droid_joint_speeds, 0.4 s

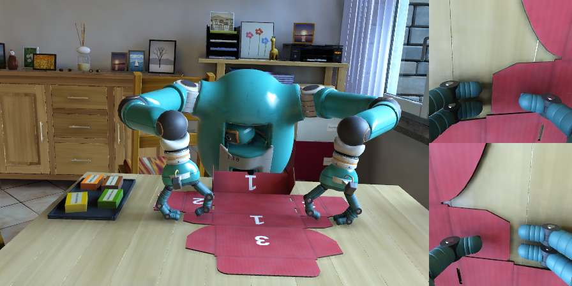R joints 110 51 -65 63 -86 88 -57, 655 -165 3, -2 18 -98, 5 -98 -18, 37, tips 0 -28 129, 12 26 130, -12 26 130. L joints 114 58 -76 71 -79 82 -50, 641 180 3, 1 -17 -99, 4 -98 17, 38, tips 0 28 129, 12 -27 130, -12 -26 130. Torso joints 312. Base. Camera 1584 -83 422, -97 -2 -24, -3 100 3

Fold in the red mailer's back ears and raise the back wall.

[0.01, -0.02, 0.00, 0.04, 0.00, 0.00, 0.06, 0.69, 0.000, 0.000, 0.000, 0.000, 0.004, 0.004, 0.000, 0.000, 0.000, 0.02, -0.06, 0.00, -0.02, -0.01, 0.00, 0.04, 0.70, 0.000, 0.000, 0.000, 0.000, 0.000, 0.000, 0.000, 0.000, 0.000, 0.000, 0.000, 0.000, 0.000]
